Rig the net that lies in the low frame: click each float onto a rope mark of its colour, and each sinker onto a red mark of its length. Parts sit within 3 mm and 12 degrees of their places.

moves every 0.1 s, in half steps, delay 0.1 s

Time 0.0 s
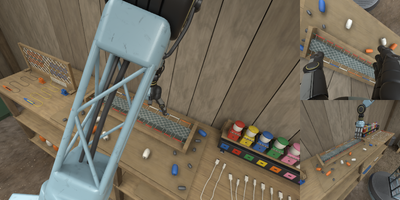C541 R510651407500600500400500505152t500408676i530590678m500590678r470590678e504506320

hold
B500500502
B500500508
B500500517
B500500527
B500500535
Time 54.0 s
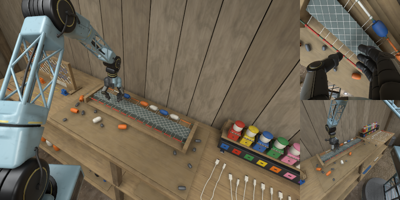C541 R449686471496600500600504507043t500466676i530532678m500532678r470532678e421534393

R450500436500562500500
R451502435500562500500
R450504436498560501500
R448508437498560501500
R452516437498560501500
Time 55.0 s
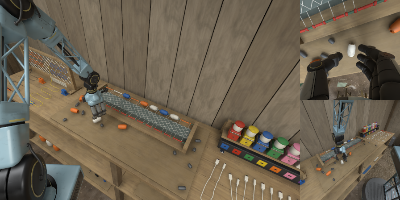C541 R427696442498600503563504422044t500465676i530532678m500532678r470532678e399529386

R498514501
hold
hold
hold
R499520498
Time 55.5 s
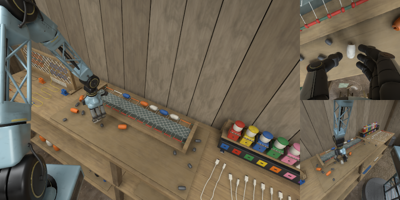C541 R426699442498600503562503421044t500465676i530532678m500532678r470532678e399530388

R501540497500498500500
R502548499
R503536501
R504524498
R500512500
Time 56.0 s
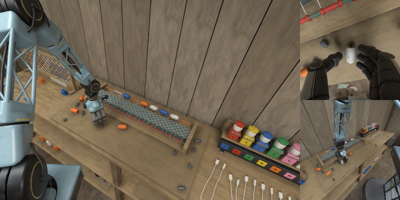C541 R427708442498600502563503422044t500465676i530532678m500532678r470532678e402536393

R499506498
hold
hold
hold
Rt500504500i500497500m500496500r500497500
Rt500508500i500493500m500493500r500493500
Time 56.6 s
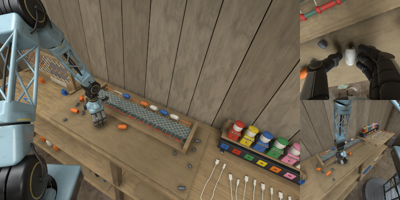C541 R427709442498600503563503422044t500465676i530532678m500532678r470532678e402537393

Rt500511500i500490500m500490500r500490500
Rt500504499i500499500m500498500r500499500
Rt500515495i500493498m500492498r500493498
R500500500t500527488i500487496m500485495r500487496
Rt500535482i500481493m500478491r500481493
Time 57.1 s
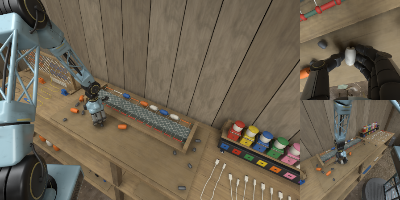C541 R427709442498600503563503422030t500474676i530525678m500527679r470525678e402537393

Ri500484494m500476491
R500498500t500533484i500482494m500474491r500483494
R500494500
R500482500
R500468500500498500500
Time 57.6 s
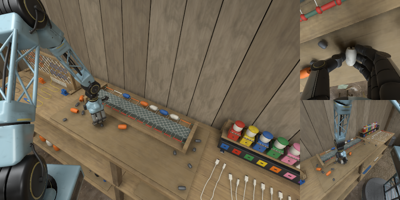C541 R427708442498600503563503422026t500477674i530522677m500527678r470522677e402536393

R503450510500490500500
R510432527500478500500
R519432544500464500500
R525448559500452500500
R531468570500444500500
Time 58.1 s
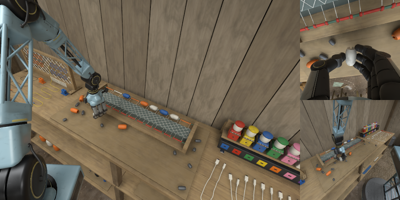C541 R429694448497600502577503436026t500477674i530522677m500527678r470522677e403529387

R529482575500440500500
R531492574500438500500
R531498574500438500500
R529500575500440500500
R529500575501440502500
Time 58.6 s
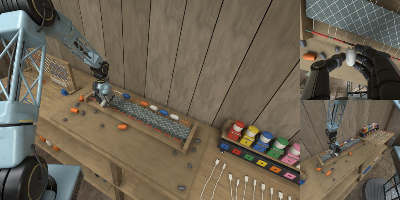C541 R437690468497600500599503486026t500477674i530522677m500527678r470522677e414537395

R531500574501440502500
R534500575503440501500
R531500574502440499500
R531498574502438499500
R531500574503438501500
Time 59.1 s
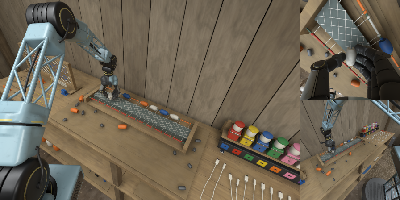C541 R444690485497600498594504535026t500477674i530522677m500527678r470522677e423546401

R531502574501440502500t500532485i500482493m500474490r500483494
R529502571500442500500
R526502565502446499500
R520504553503456501500
R515506535503470501500
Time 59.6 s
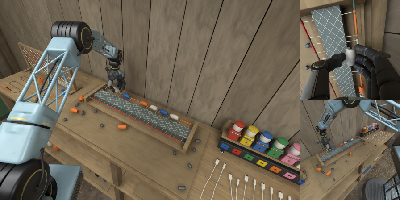C541 R452691506498600496559504581026t500477674i530522677m500527678r470522677e435564410

R509508520502484499500
R502506508502494499500
R499504503
hold
hold
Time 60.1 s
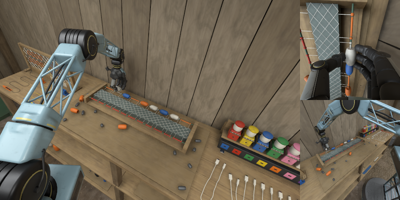C541 R454692510498600497550503587026t500477674i530522677m500527678r470522677e436568412

hold
R498510496
R498522496
R498532496
R499534498
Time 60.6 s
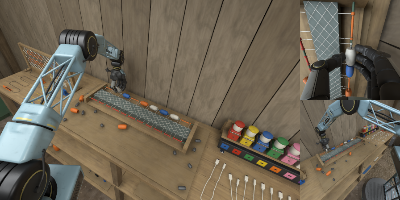C541 R453697509498600497550503586026t500477674i530522677m500527678r470522677e436569412

R500534500
R499534498
R500530500
R501536497
R499538498t500534483i500484495m500478493
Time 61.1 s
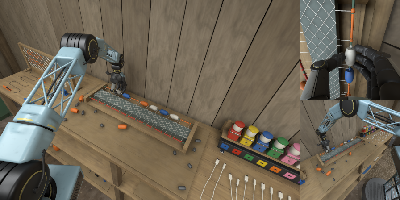C541 R453701509499600498550502586026t500476675i530521676m500526677r470521676e436572413

R501534497
R501520497
R501504497
R501500497
R501496497
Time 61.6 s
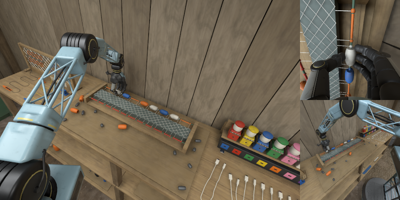C541 R453701509499600498550502586026t500476675i530521676m500526678r470521676e436572413

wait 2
R502498499t500518493i500492498m500488497r500492498
Rt500500499i500499500m500499500r500499500
R503494501t500499500i500501500m500501500r500501500
R503486501
R500474500498502501500t500501500i500501500m500501500r500501500
